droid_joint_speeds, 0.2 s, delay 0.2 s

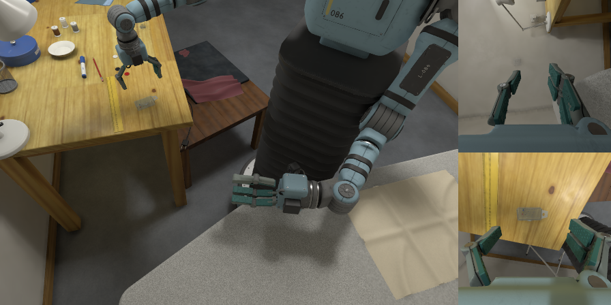R joints 4 64 64 65 -87 -85, 269 -586 119, -6 3 -100, -88 47 7, 115. L joints 29 -8 58 80 -63 -6, 527 -66 222, 38 -92 -7, 5 10 -99, 52. Torso joints 400. Camera 845 43 806, -54 -25 -80, -48 87 6

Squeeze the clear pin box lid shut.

done
